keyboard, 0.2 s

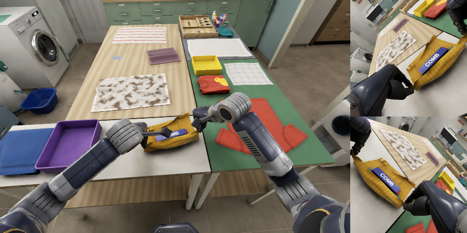R 98 527 382, 1 100 -5, -47 5 88, 0, tips 15 40 125, 17 52 126, 6 45 63, -10 43 56, -22 42 51. L -118 534 316, 1 100 -5, 12 -5 -99, 0, tips 14 -39 125, 16 -52 126, 6 -45 63, -10 -43 56, -22 -42 51. Base. Camera 621, 0 76 65, 100 0 0

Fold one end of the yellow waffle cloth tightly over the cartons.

R> a4 r1 w15 k2 L> a6 r1 w12 k2 l1
